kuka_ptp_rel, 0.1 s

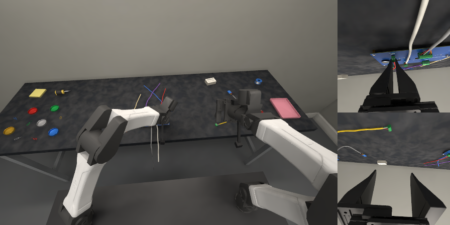R joints -1 -19 137 11 90 0, 400 -303 960, 78 0 -63, 1 100 1, 75. L joints 42 42 89 15 119 33, 490 -8 828, 69 2 -72, -1 100 2, 7. Head -5 52. Camera 28 -6 1499, 61 -5 -79, -9 -100 0

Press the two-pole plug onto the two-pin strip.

R: PTP_REL {A1 0.05, A2 0.22, A3 -0.08, A4 0.13, A5 0.28, A6 0.36}
R: GRIP(68.4)
L: PTP_REL {A1 0.00, A2 0.00, A3 0.00, A4 0.00, A5 -0.01, A6 -0.09}
L: GRIP(21.6)
